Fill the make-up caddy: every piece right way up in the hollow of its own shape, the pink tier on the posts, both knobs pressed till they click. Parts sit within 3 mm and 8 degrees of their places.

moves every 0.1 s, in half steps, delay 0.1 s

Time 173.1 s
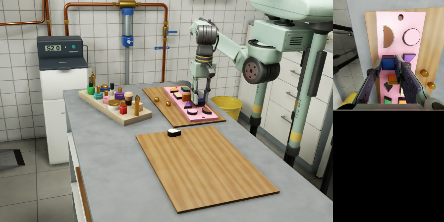C523 R543615560500600500405500469032e549567650

R502508500
R502508500
R500508500
R498508500
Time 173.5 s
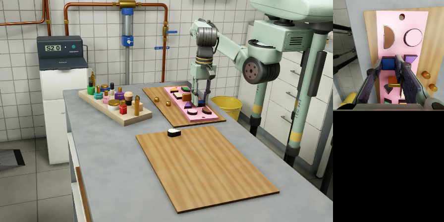C523 R544617560500600500405500469032e549568650

R500510500
hold
hold
hold
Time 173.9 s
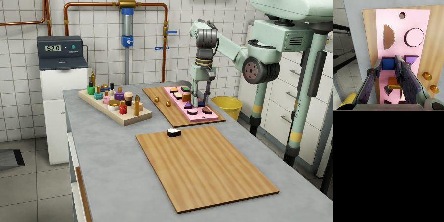C523 R544618560500600500405500469032e549568650

hold
R500500500500500500510
R500500500500500500507
hold
hold
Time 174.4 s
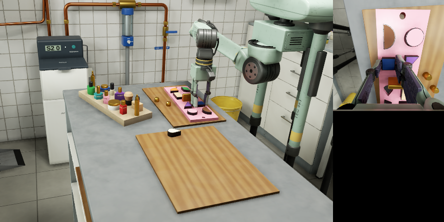C523 R544618560500600500405500469039e549568650

hold
hold
R499480496
R494462489500502500500
R484460465500512500500
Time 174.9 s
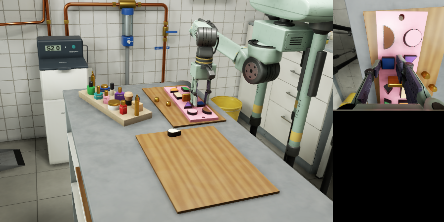C523 R543614559500600500405500469039e548566649

R472468440500528500500
R468480431500546500500
R471488438500558500500e464460443
R474492442500564502500e457484443
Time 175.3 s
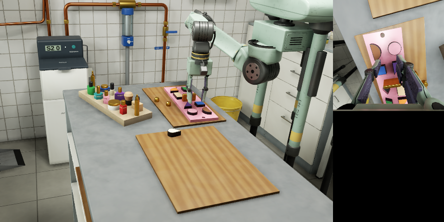C523 R537609547500600500400500499039e541556637

R472496440500566502500e452504442
R472500440500566502500e460498442
R472500440498564502500e461506444
R474498440498566502500e468498443
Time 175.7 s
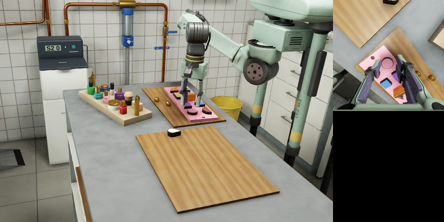C523 R531609534500600500411500545039e531555624

R474500440498566500500e470500442
R474500440500564500500e472500442
R472502440500566500500e476498441
R472502440500566502500e474508440
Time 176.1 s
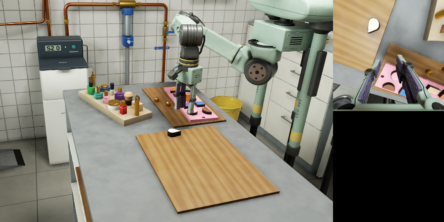C523 R526609521501600501442500582039e525555611

R472502442500564502500e478506443
R472502440500562502500e486492443
R473504438500560502500e484502440
R474506442498544502500e480522443
